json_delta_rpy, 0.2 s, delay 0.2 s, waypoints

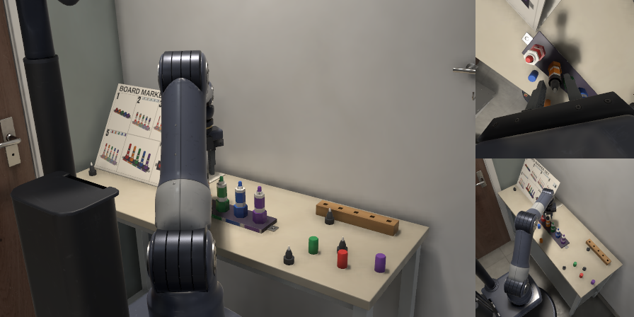R 500 317 112, -1 -1 -100, 89 -46 -1, 38. Base. Camera -554 -592 693, 75 56 -37, 59 -81 -3

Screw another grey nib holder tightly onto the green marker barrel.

{"arm": {"position": {"x": 4.1, "y": -14.2, "z": 48.6}, "rotation": {"roll": 0.1, "pitch": 0.0, "yaw": 0.2}}, "base": {"forward": 0.0, "left": -0.1, "turn_left": 0.0}}
